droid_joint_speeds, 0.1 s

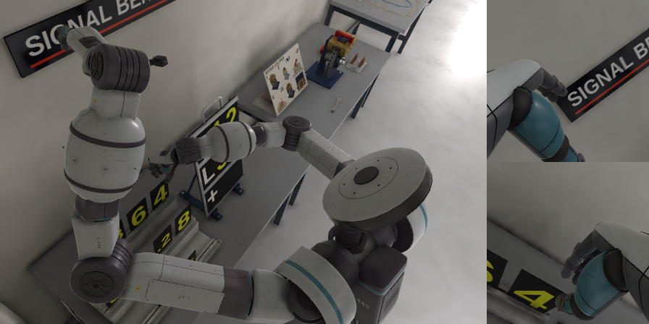R joints 95 17 -79 94 44 -80 63, 756 149 340, 0 0 -100, 97 23 0, 26, tips 21 35 153, 30 81 155, 5 81 155. L joints 119 46 -36 94 55 -98 28, 717 338 962, 50 0 -87, -87 0 -50, 119, tips 21 14 152, 30 -130 154, 6 -130 154. Torso joints 510. Camera -5 595 1511, 40 -50 -77, -68 -73 11

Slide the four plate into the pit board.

[-0.14, 0.01, -0.09, -0.03, -0.14, 0.13, 0.05, 0.87, 0.000, 0.016, 0.000, 0.000, -0.017, 0.000, 0.000, -0.015, 0.000, 0.00, 0.00, 0.00, 0.01, 0.00, 0.00, 0.01, 0.00, 0.000, 0.000, 0.000, 0.000, 0.000, 0.000, 0.000, 0.000, 0.000, 0.002]
